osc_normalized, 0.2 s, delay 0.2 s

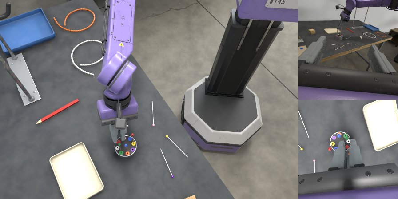R 579 -522 125, 35 -2 -94, 40 -90 17, 12. L 521 25 274, 0 -100 -7, -100 0 -1, 94. Camera 845 -414 785, -51 -4 -86, -10 100 1

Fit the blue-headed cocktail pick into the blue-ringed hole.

[0.005, 0.034, 0.015, 0.026, -0.011, -0.228, 0.75, 0.000, 0.000, 0.000, 0.000, 0.000, 0.000, -1.00]
